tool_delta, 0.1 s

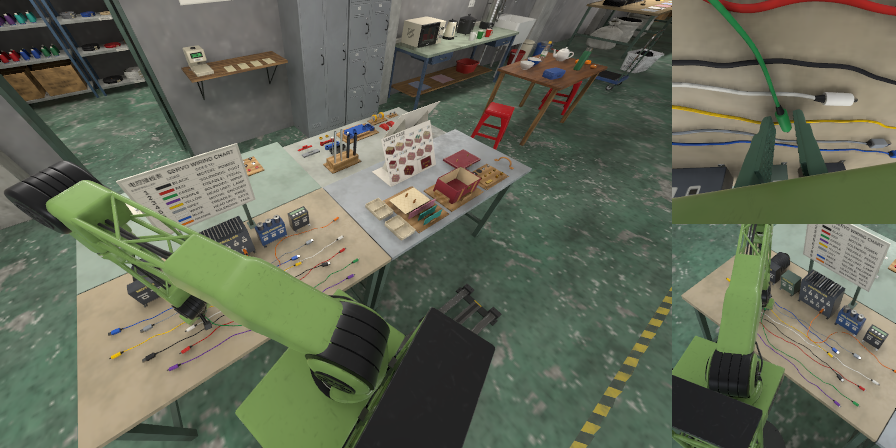R -570 1054 413, -31 93 20, -53 0 -85, 24. Base. Camera 1062, 0 75 66, 100 0 0

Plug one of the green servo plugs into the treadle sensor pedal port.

R501501504500500500476 B500500500
